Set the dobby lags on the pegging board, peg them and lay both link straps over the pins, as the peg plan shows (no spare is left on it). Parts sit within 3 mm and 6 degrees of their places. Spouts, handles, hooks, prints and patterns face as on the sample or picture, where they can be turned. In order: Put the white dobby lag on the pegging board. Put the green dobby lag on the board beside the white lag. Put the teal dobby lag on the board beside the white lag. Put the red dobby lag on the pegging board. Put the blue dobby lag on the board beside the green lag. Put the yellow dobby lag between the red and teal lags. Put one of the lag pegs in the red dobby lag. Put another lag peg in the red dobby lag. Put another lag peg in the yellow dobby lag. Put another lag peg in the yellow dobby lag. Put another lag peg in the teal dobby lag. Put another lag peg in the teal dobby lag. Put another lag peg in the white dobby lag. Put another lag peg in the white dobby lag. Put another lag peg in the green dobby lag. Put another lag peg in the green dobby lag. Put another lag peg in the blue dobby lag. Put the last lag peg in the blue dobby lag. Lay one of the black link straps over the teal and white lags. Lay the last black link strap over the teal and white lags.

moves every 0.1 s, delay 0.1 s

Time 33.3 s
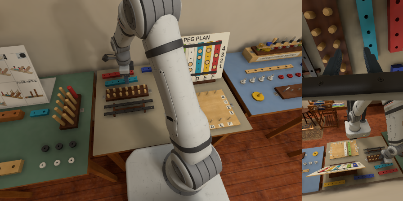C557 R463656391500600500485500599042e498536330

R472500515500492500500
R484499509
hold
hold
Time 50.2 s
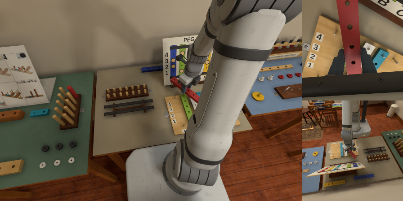C557 R550650363500600501579499562029e538517307

R546504489499514499500
R546504490500515499500
R546505490500515500500
R547506489500515500500
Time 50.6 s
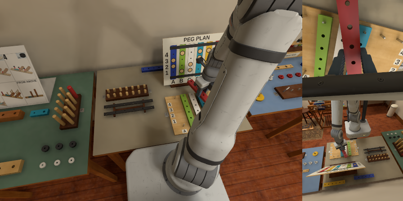C557 R569652359500600501590499544029e547518307

R547508489499515500500
R546509490499515500500
R543511491500514500500
R534510493500511499500
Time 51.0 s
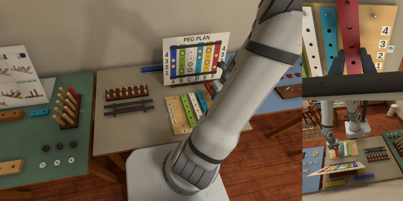C557 R588656354499600500597500523029e557522309

R524508495500507499500
R512504498
R505501499500501500500
hold
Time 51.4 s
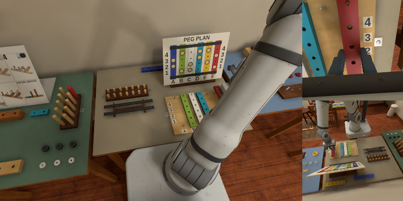C557 R594658353500600500598500517029e561523310

hold
R499501499
R499501498
hold
R500500499
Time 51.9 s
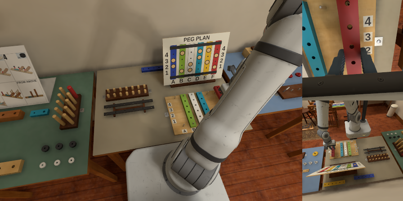C557 R594659352500600500599500517029e561523310

hold
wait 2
R500501500
R500502500
R500504500499501500500
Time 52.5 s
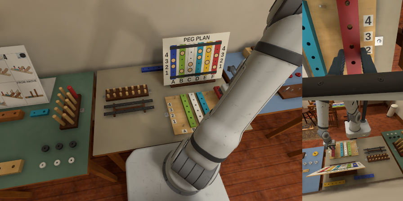C557 R594659352500600500599500517029e562524311

R500505500
R500506500500500500500
R500505500
R499506500
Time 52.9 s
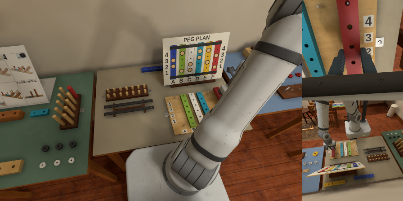C557 R594661352500600500599500517029e562524312

R499506500
R500506500
R500506499
R500506500
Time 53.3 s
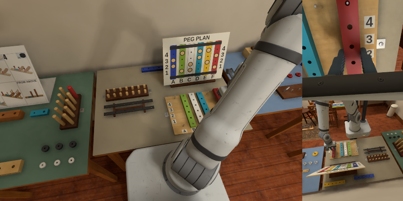C557 R594664352500600500599500517029e564526314

R500506500
R500505500
R500505500
R499505500
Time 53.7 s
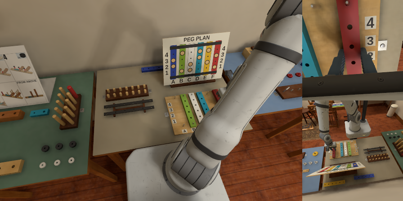C557 R594667352500600500599500517029e565527315

hold
R500500500
hold
hold
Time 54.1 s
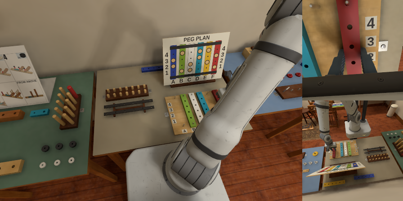C557 R594667352500600500599500517029e565527316

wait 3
R500500500500500500510
R500500500500500500508
hold
hold
R500499500
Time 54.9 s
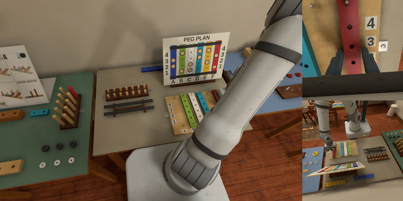C557 R594667352500600500599500517037e565527316

R499492500
R498484500500500500540
R490476501497496500540
R480472504495492499540
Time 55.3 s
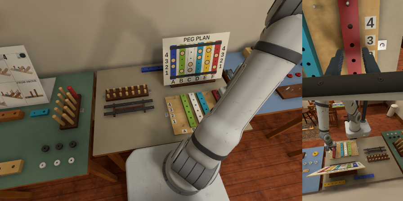C557 R594663352500600499599500517037e562525313

R472475506493490498540
R470482505493489498540
R470488506493488498537
R470490506493488498500
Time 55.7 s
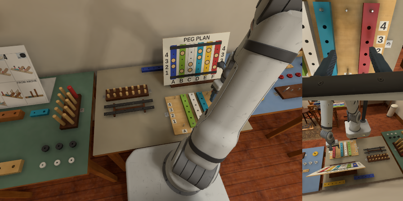C557 R583653354504599490595500532073e552521311

R470491506492488497500
R470492506492489497500
R470493507493489497500
R470493507494488497500
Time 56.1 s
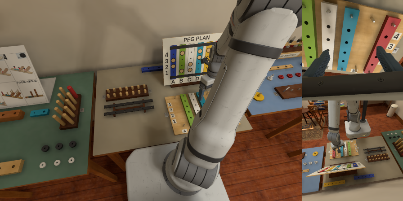C557 R570650357511597480588500547096e544520313

R470493507494488496500
R471493507494489496500
R471494507494489496500
R471494506494488495500
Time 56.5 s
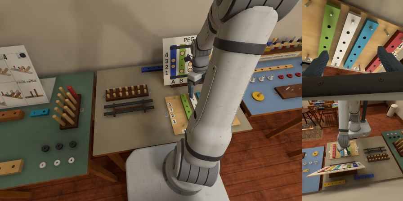C557 R558647360520595475579500561096e536521315

R471494506494488495500
R471494507494489495500
R471494508494489495500
R471494508495488494500
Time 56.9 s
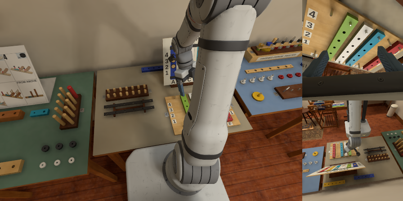C557 R546644363532590471567500574096e528522318

R472494508495488494500
R473494509496489494500
R473494509496489494500
R472494509496488494500
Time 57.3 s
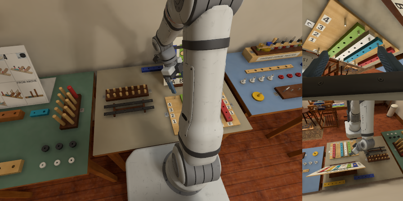C557 R534642367545585472554499584096e520525321

R472494510496488494500
R474494511497489493500
R475495511497489493500
R475495512497488493500
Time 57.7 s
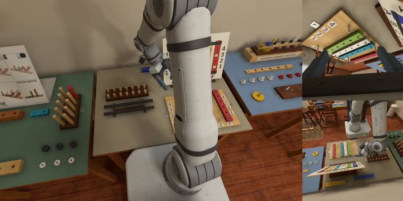C557 R523639372557578476539500592096e511528324

R476495514497488493500
R478495515498489492500
R481496518499489492500
R484497520499488493500
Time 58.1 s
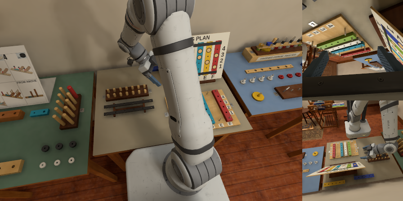C557 R513637378569570484523500597096e502532327

R488498524499488493500
R491499527499488492500
R495500531499488492500
R499501533500488492500
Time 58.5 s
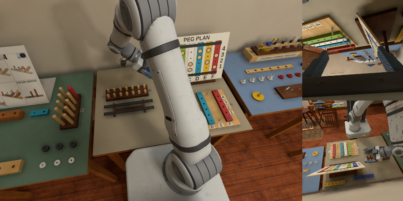C557 R508636388578562495506500600096e496538331

R503501535501489492500
R505501536501489492500
R505502533501490494500
R504501527501491495500
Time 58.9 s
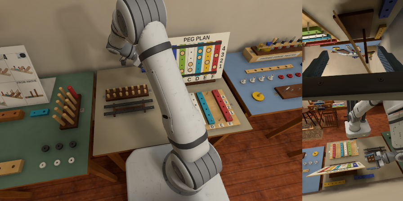C557 R509637403584553508490500599096e494545337

R503500516501494497500
hold
hold
R500500499500500500500
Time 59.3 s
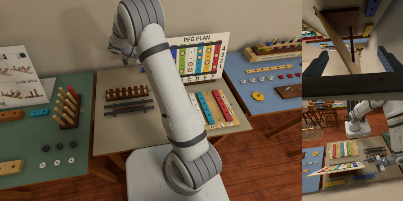C557 R510637409585550515483500599096e494546338

R499500500500500500460
R497505503499500505460
R494512506499500511460
R493517509498500515460
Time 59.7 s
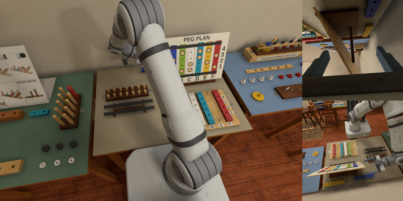C557 R510638409584552514483500599087e494546339

R491519511498500517463
R490520512498500519500
R490520512498499519500
R490519511498499519500
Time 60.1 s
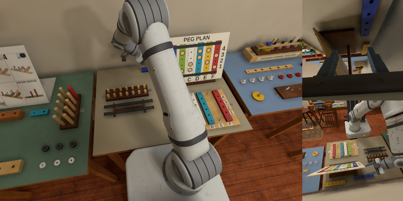C557 R506647414567573512484499599047e498546341

R489519511498500519500
R489519511498500520500
R490518511498500520500
R491516511498500519500
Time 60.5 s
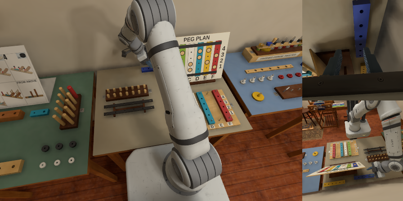C557 R501655418544589510484497599041e503547343

R492514510498499519500
R496510507498499519500
R500504505498500519500
R502498503498500518500
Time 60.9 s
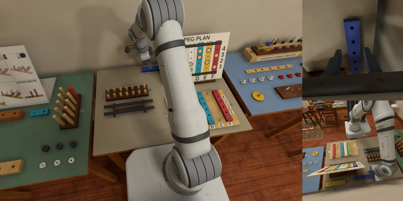C557 R499660422522597507484496599041e508548346

R504494502498500516500
R504494501499500511500
hold
hold
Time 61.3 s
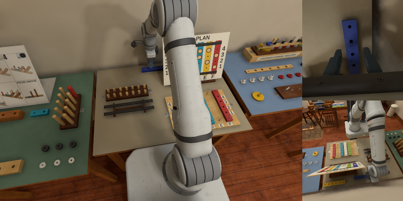C557 R500659423500600505485495599041e515545346

hold
R500506500
R500513500
R500522499
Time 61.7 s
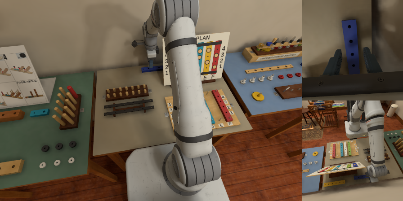C557 R500661423500600505485495599041e515547347

R500524499
R500520500
R500513500
hold
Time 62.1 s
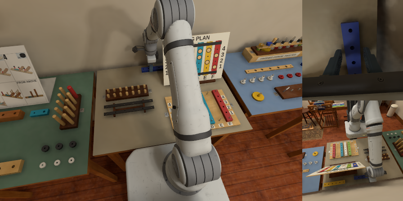C557 R500669423500600505485495599041e514551350

hold
R500500500
R500500500500500500476
hold
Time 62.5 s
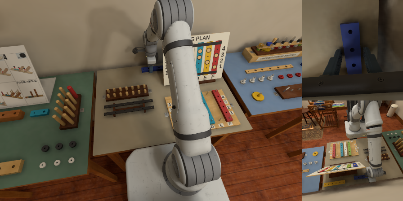C557 R500670423500600505485495599039e514551350

hold
hold
hold
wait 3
R500491500
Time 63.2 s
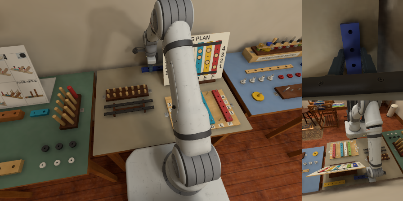C557 R500670423500600505485495599029e514551350

R498483499
R485480496500504500500
R471483492500509500500
R464489486499514500500
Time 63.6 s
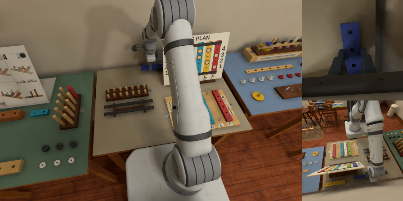C557 R496664422500600505489495599029e512547347

R466493482499516500500
R473494479499518501500
R480493476499518501500
R487492474499518500500
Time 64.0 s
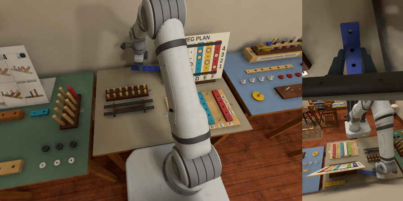C557 R483661414500600504513496599029e506544342

R493491472499518500500
R500491471499518500500
R508491471499518500500
R516492470499518500500
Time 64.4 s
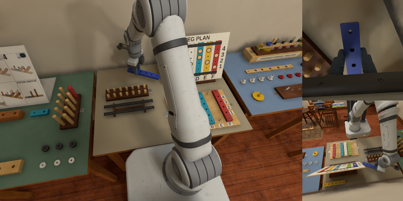C557 R481657403501600503539497592029e506537334

R523493469499518500500
R529494469499518501500
R533496469499518501500
R535497469499518500500
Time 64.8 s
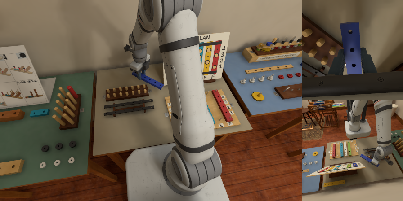C557 R489655392501600502559497581029e511531328

R535497469499518500500
R535497469499518500500
R536498469499518500500
R537499470499517500500
